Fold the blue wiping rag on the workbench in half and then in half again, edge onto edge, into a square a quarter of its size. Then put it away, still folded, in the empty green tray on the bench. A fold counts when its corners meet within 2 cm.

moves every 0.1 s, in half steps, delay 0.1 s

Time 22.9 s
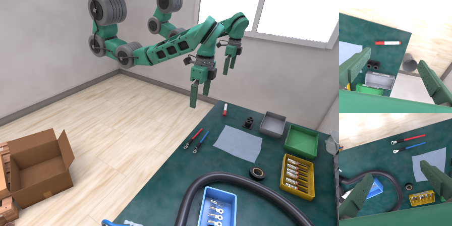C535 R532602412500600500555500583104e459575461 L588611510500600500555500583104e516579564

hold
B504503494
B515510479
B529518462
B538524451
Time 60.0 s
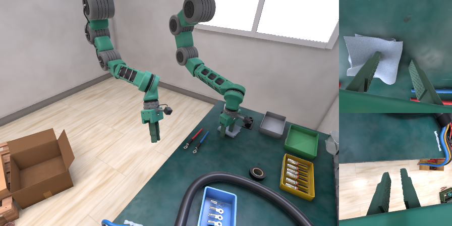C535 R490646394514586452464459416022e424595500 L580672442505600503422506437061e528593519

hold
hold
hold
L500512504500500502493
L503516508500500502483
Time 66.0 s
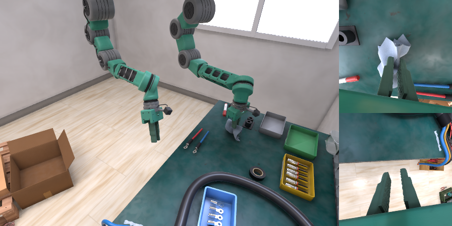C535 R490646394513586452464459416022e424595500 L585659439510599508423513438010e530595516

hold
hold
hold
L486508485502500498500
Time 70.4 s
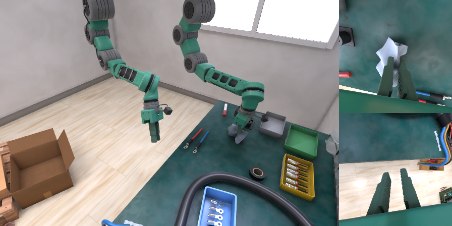C535 R490646394513586452464459416022e424595500 L588661429509599513437515424010e537598504

L461534460504500496500
L463538460
L468536467
L473532473498500502500
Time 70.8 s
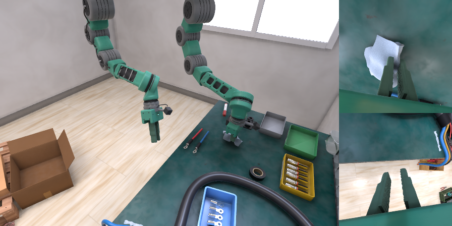C535 R490645394513586451464459416022e424595500 L580668421512598515437519424010e538600499

L482524480494500505500
L491518487492500505516
L493508491492500505500
L491500491494500505526
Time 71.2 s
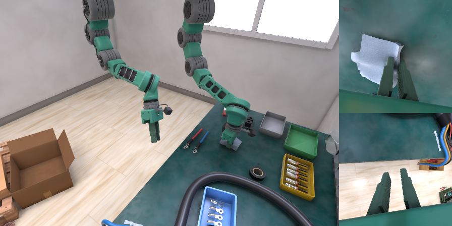C535 R490645394514586452464459416022e424595500 L577672417509599511437515424010e539601499

L491496489494500505500
L489496487
L493490489496500502500
L495482492496500504500
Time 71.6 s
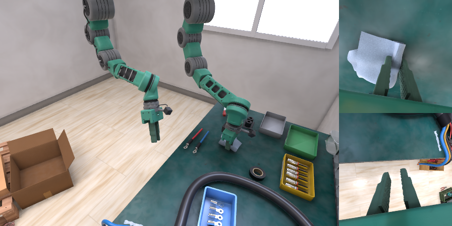C535 R490646394514586452464459416022e424595500 L575671415507599508437511423029e539601498

L498464496492500505500
L500450502492500505464
L512450519494500505500
L526460537496500504500
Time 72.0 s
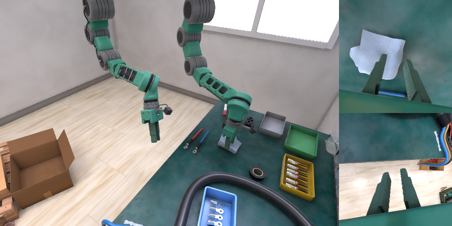C535 R490646394514586452464459416022e424595500 L575664415504600504436506423036e538599501

L541478558
L548492567498500502500
L550504571498500502500
L550506569496500502500
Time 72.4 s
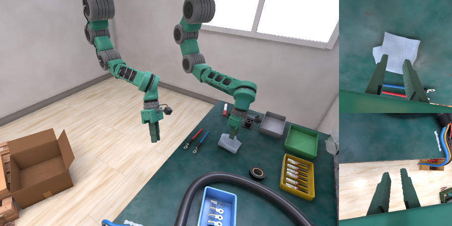C535 R490646394514586452464459416022e424595500 L583660426501600502436502423023e535599508

L541508558
L531508543498500502500
L517506522
hold
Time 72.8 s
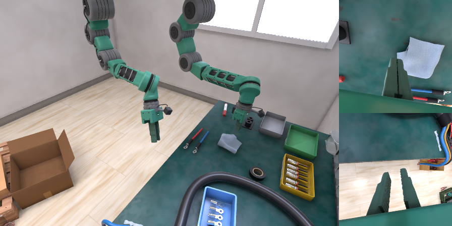C535 R490646394514586452464459416022e424595500 L591662437500600500436500423000e532598511

hold
hold
L485522490500492500500
L472544483500486500500
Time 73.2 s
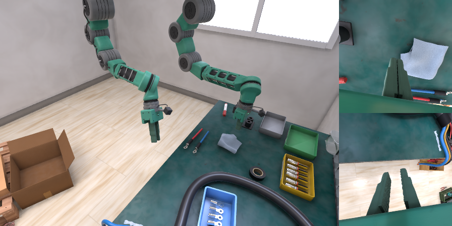C535 R490646394514586452464459416022e424595500 L591662437500600500437500423000e532599511

L472558485500484500500
L485552492500488500500
L498540496
L502528498500498500500
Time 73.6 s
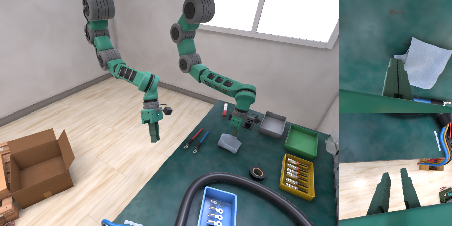C535 R490646394513586452464459416022e424595500 L586672434500600500444500417000e532601511

L502518498
L502512498
L509506493500510500500
L519504488500520500500
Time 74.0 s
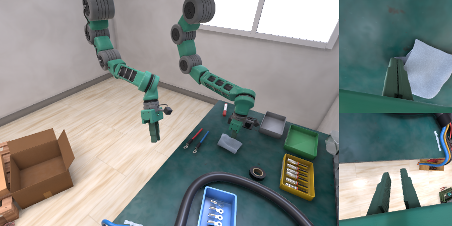C535 R490646394514586452464459416022e424595500 L587675434499600500444500417000e533602510

L526504483500526498500
L530504481500528498500
L530504479500530498500
L528504479500530500500
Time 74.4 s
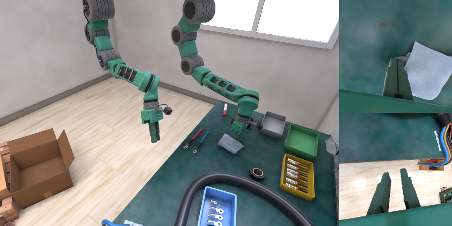C535 R490646394514586452464459416022e424595500 L592675430500600500429500430000e536602505

L521504486500520500500
hold
hold
hold
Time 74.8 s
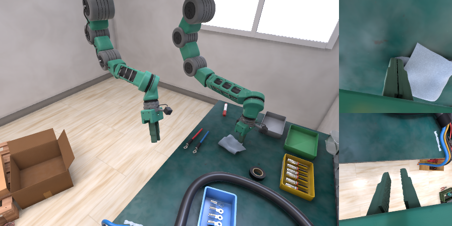C535 R490646394514586452464459416022e424595500 L595675428499600500423499436000e538602503

L500484502
L500462500500498498540
L496436496500486498540
L487422493500472500540
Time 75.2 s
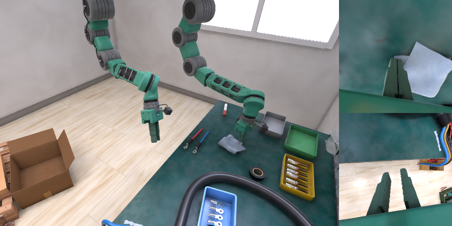C535 R490646394514586452464459416022e424595500 L595671428500600500424500435000e537601504

L474418487500464500540
L462424480500462502540e498482500
Re500504500 L447434474500460502540e498482500
L438444469502460502536
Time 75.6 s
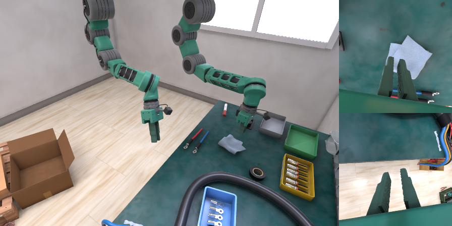C535 R490645394513586452464459416022e424594500 L589655425500600499442500419018e537597505

L430456465502462500500
L428462464500462500500
L423472462500462500500
L425478462500462502500
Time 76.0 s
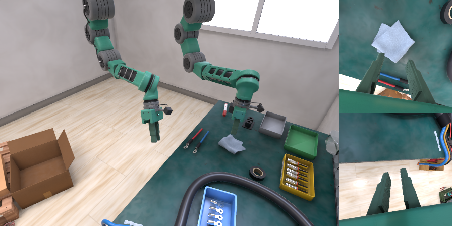C535 R490645394513586452464459416022e424595500 L575646418501600500465500406050e537597504

L436484467500470502500
L453490475500478502500
L473496489500488500500
hold
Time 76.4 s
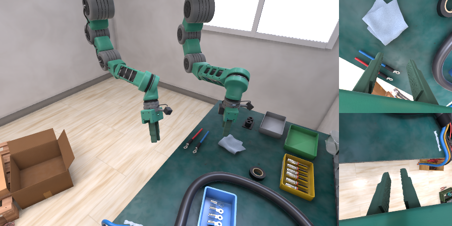C535 R490645394513586452464459416022e424595500 L563644412500600500485500401050e537597502

hold
hold
hold
B500500502
B500500509
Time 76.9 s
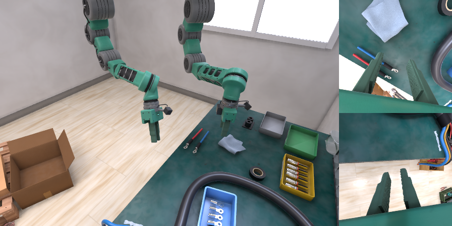C535 R490645394514586452464459416022e424595500 L563643412500600500485500401050e537597502

B501499520
B501499531
L500500498 B502499541
B502499550
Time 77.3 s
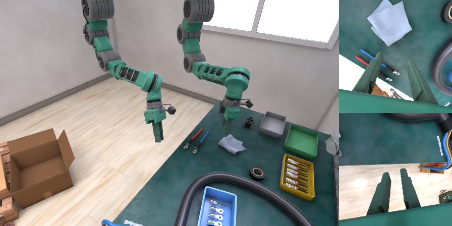C535 R497645395517586452470459414022e425595495 L568643418500600500491500400050e537597506

B502498559
B502498566
B503498573
B503498578
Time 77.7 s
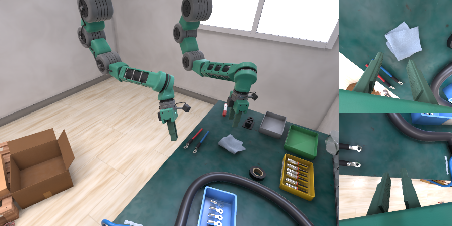C535 R518646400525586457487459410022e427595485 L583644436500600500511500401050e535597516

B503497581
B503497585
B503497586
B503498586
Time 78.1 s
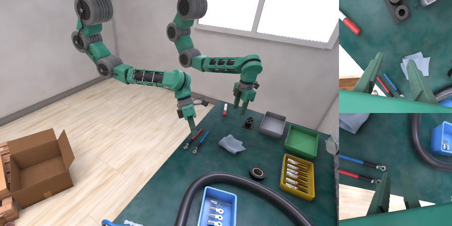C535 R538646410534587463506459409022e432595473 L595644458500600500531500405050e531598528

B503498584
B503498581
B503498575
B503498571
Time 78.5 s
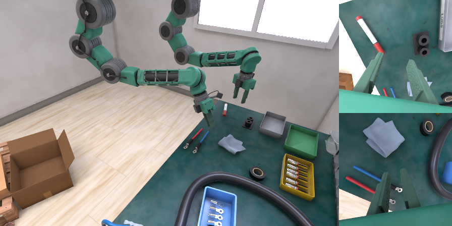C535 R558646425541586472527459413022e441595462 L602643486500600500552500415050e523598539

B502498564
B502498556
B502498548
B502499538
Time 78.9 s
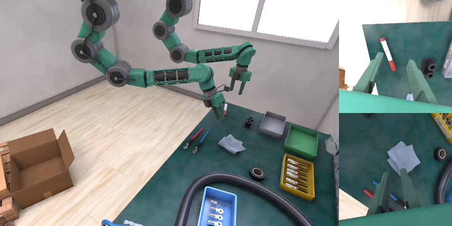C535 R570646440546587480542459419022e448595456 L603644507500600500566500425050e517598545

B501499527
B500500516
hold
hold
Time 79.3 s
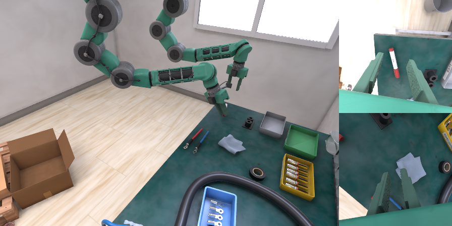C535 R575646446547586483547459422022e450595454 L602644516500600500572500430050e514598547

hold
hold
hold
R511502487503500508524
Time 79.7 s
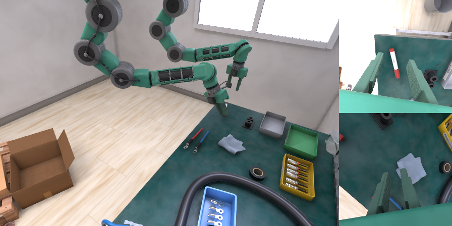C535 R575646446547587483547459422022e450595454 L602644516500600500571500430050e515597547

R521506472506498517500
R533510456509496527500
R539518449509496531500
R539528447512496535500
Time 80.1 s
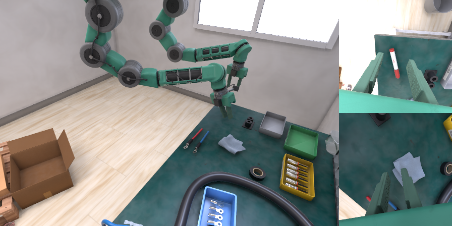C535 R580648439533594488554471421032e465592452 L602644516500600500571500430050e514598547

R535536450512496535500
R529546457512496535500
R524550465510496533500
R515548474509498527500
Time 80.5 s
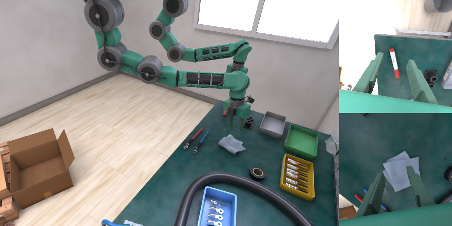C535 R586657430510599497561491421046e487583447 L602643516500600500571500430050e514598547

R510540483506498521500
R503524492503498512500
hold
hold
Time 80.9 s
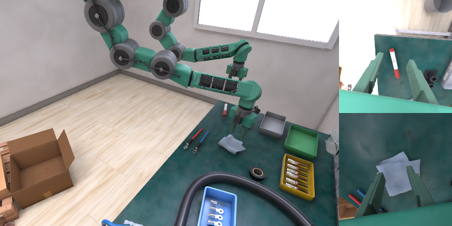C535 R587662428500600500563500422046e496578444 L602643516500600500571500430050e514597547

R496524500500504500500
R496546498500508500500
R494554501
R498538500
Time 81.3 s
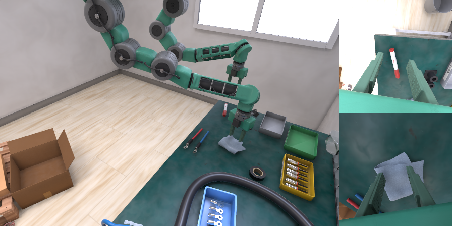C535 R586669428499600500560500420046e497580444 L602644516500600500571500430050e515597547

R500526500
R500520500500500498491
R500514500
R498510500500500500490
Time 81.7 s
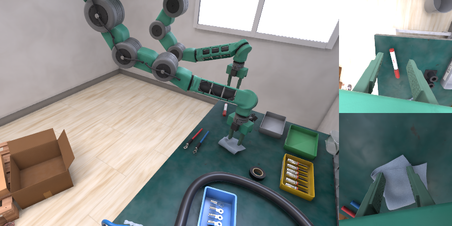C535 R587673428500600500560500420044e498580444 L602644516500600500571500430050e515597547

R498510500500500500490
R496510502500500500490
R496510502500500500490
R496512502500500502490
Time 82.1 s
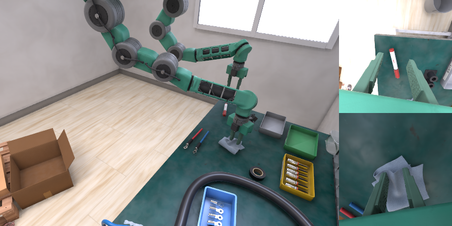C535 R587674428501600499560499420025e498581444 L602644516500600500571500430050e515597547

R496510502502500502490
R496510502502500502490
R494510503500500500493
R494510503500500500495
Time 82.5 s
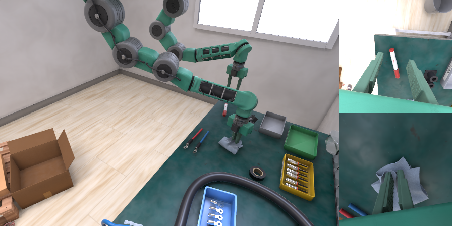C535 R587674427500600500559499420007e499580443 L602643516500600500571500430050e515597547

hold
hold
hold
R496496500
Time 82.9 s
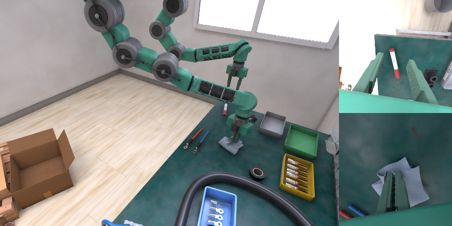C535 R587675428501600500559499420003e498581444 L602644516500600500571500430050e515597547

R496484500500502502500
R496468500500510500500
R496458498500518500500
R494462499500524500500
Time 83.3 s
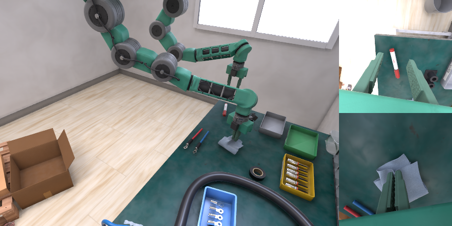C535 R586669428500600500555499416003e496581444 L602643516500600500571500430050e515597547

R494470497500524500500
R496474496500522500500
R496474496500524500500
R493470495500530500500
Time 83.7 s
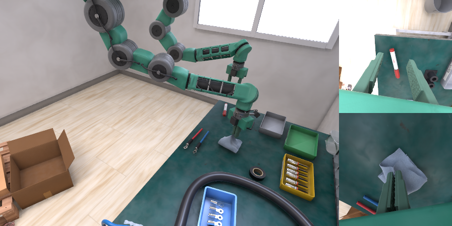C535 R585663427500600500538499407003e493581444 L602643516500600500571500430050e515597547

R491466491500536500500
R489464487500538498500
R488466483500540498500
R488472483498540496500
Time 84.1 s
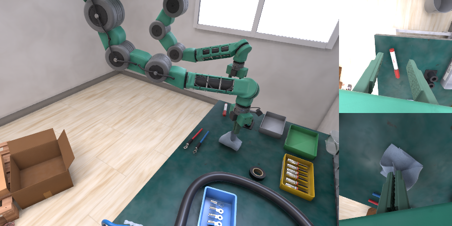C535 R583657425502600499516499401003e490582444 L602643516500600500571500430050e515597547

R488474483498542496500
R488480483500540496500
R488480479500540496500
R489484477500540498500
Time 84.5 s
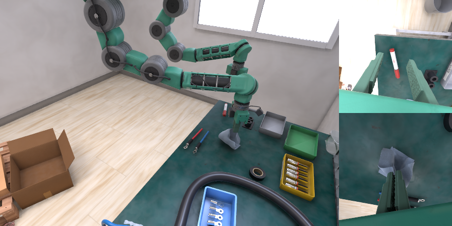C535 R581652421504600498488498401003e486584444 L602644516500600500571500430050e515597547

R489484477500540498500
R489488477500540496500
R489490477500540496500
R489492475500540496500
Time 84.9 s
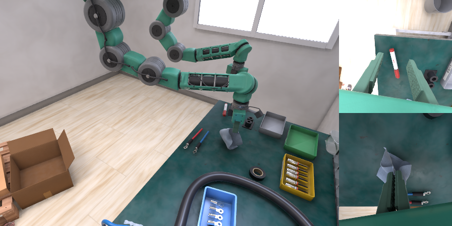C535 R578650417506600496461499408003e483586443 L602644516500600500571500430050e515597547

R489492475502540496500
R491492475501540494500
R491494475501540494500
R491496473500540496500
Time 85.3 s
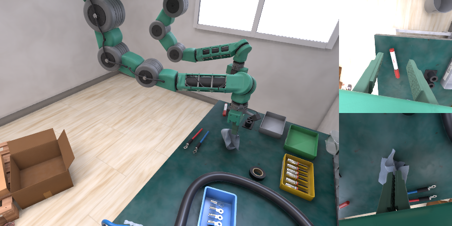C535 R576648412508600495437501422003e481587442 L602644516500600500571500430050e515597547

R491498473502540496500
R493496475501540494500
R493500475501540494500
R493500475501540494500
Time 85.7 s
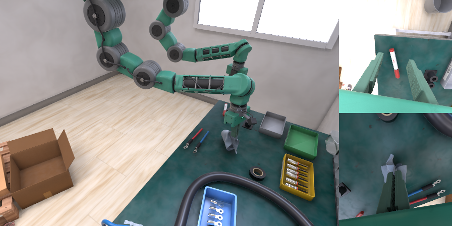C535 R575648406510599493418505443003e479589441 L602644516500600500571500430050e515597547

R495500476502540496500
R498498478503540494500
R500500480503540494500
R498502482503540494500
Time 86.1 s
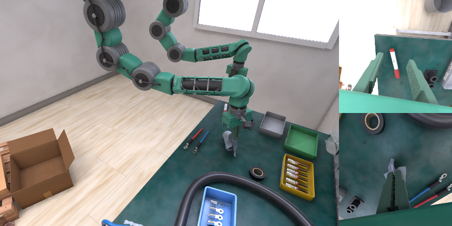C535 R574648402512599492406509467003e478590440 L602643516500600500571500430050e515597547

R500502484503540494500
R500504484503540494500
R500506484503540494500
R498506486503540494500
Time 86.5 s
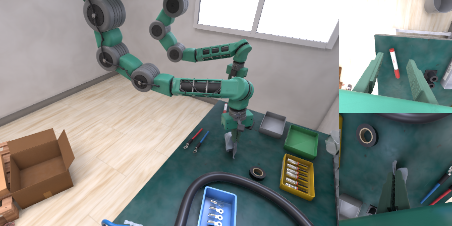C535 R574648399514599491401514494003e477591439 L602644516500600500571500430050e515597547

R496506486503540492500
R493510489503540490500
R487514493503538490500
R480520500501536488500
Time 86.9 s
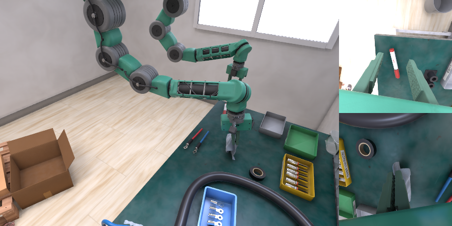C535 R573650397518598489404520522003e474594440 L602644516500600500571500430050e515597547

R474526503500534486500
R462534506498532482500
R453540507496528480500
R441546512494522479500
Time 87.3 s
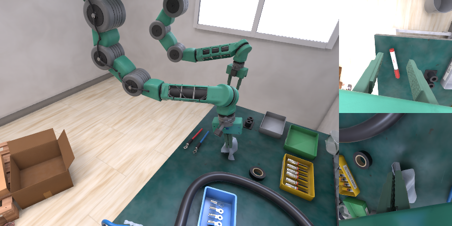C535 R566656397526595483414530542003e463601444 L602643516500600500571500430050e515597547

R437548515493518477500
R439546517491512475500
R444542518489508475500
R450538520490506479500
